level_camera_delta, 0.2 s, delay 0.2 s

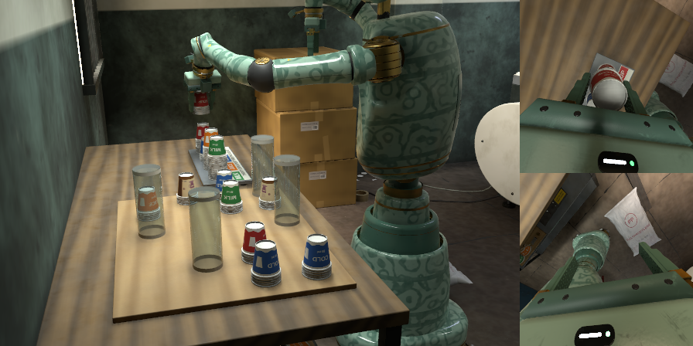R 194 193 2002, 0 100 0, 26 0 97, 110. L -201 341 1737, -13 94 31, 91 0 41, 56. Base. Camera 519, -1 31 95, 100 2 0

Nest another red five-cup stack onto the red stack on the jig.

R500500499 L500515512501498501497
